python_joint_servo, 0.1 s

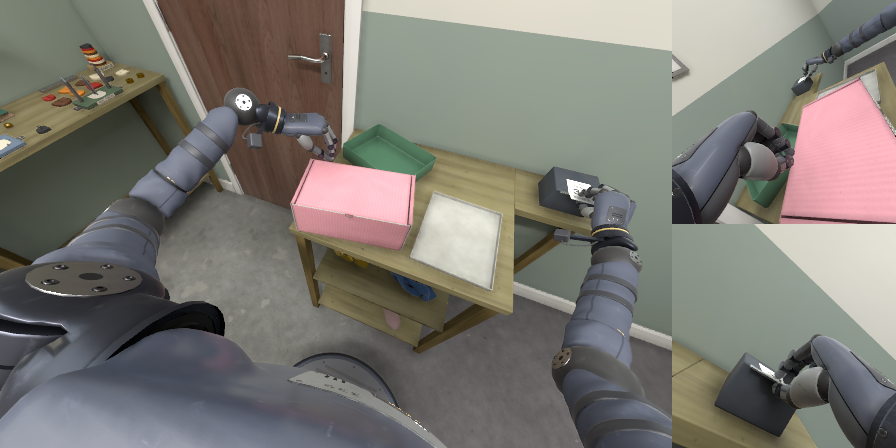R joints 39 16 15 44 -71 22 73, 789 -425 82, 82 -1 -57, 57 -1 82, 5, tips 15 37 125, 21 57 126, 4 57 125, -13 54 122, -28 58 109. L joints 36 50 -22 92 101 -63 -47, 575 245 175, 21 -37 -91, -45 79 -42, 0, tips 15 -43 124, 21 -54 126, 4 -50 126, -13 -51 122, -28 -53 110. Torso joints 663. Base. Camera 117 28 584, 53 23 -82, 39 -92 0
right.servo_j([0.684, 0.280, 0.265, 0.767, -1.243, 0.387, 1.276])
right.gripper.move(0.005)
right.move_thumb(0.015, 0.037, 0.125)
right.move_index(0.021, 0.057, 0.126)
right.move_middle(0.004, 0.057, 0.125)
right.move_ring(-0.013, 0.054, 0.122)
right.move_little(-0.028, 0.058, 0.109)
left.servo_j([0.624, 0.881, -0.390, 1.609, 1.762, -1.101, -0.824])
left.gripper.move(0.000)
left.move_thumb(0.015, -0.043, 0.124)
left.move_index(0.021, -0.054, 0.126)
left.move_middle(0.004, -0.050, 0.126)
left.move_ring(-0.013, -0.051, 0.122)
left.move_little(-0.028, -0.053, 0.110)
torso.move(0.663)
base.move(0.000, 0.000, 0.000)

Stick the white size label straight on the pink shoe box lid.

right.servo_j([0.677, 0.285, 0.256, 0.780, -1.248, 0.381, 1.295])
right.gripper.move(0.000)
right.move_thumb(0.015, 0.043, 0.125)
right.move_index(0.021, 0.051, 0.126)
right.move_middle(0.004, 0.052, 0.125)
right.move_ring(-0.013, 0.051, 0.122)
right.move_little(-0.028, 0.053, 0.109)
left.move_thumb(0.015, -0.047, 0.123)
left.move_index(0.021, -0.051, 0.125)
left.move_middle(0.004, -0.049, 0.125)
